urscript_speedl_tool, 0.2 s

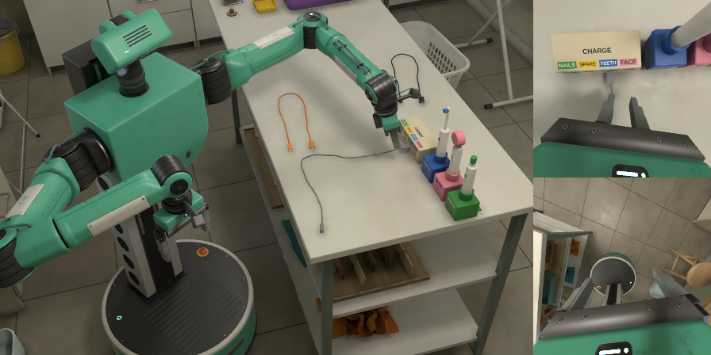R -253 1102 972, 0 100 0, -69 0 -72, 110. L 324 1262 1491, 29 96 1, 1 1 -100, 28. Base. Camera 1345, -4 68 73, 100 6 0

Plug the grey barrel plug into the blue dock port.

speedl(in_tool([0.000, 0.000, 0.000, 0.00, 0.00, 0.00]), a=5) # right
rq_move(0) # right
speedl(in_tool([-0.095, 0.117, -0.044, -0.20, -0.03, 0.67]), a=5) # left
rq_move(191) # left
set_base([0.000, 0.000, 0.00])
